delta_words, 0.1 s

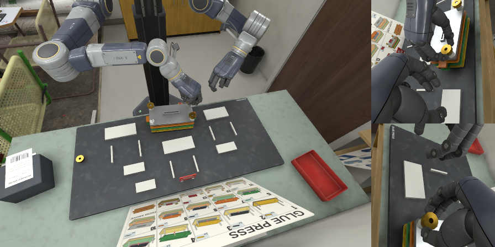R 44 541 458, 1 100 0, 96 0 -27, 19, tips 15 29 124, 24 64 125, 6 63 125, -10 43 56, -22 42 51. L 156 495 507, -1 100 0, 71 1 70, 31, tips 15 -24 124, 24 -70 125, 7 -70 125, -10 -40 66, -21 -39 60. Base. Camera 654, 4 84 54, 100 -5 0

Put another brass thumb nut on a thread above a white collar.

R left 1 down 2 away 1 cw 6 close 15t501518494i499491497m500491496r500500500l500500500 L right 0 open 1t500500500i500500500m500500500r500500500l500500500 B500500500
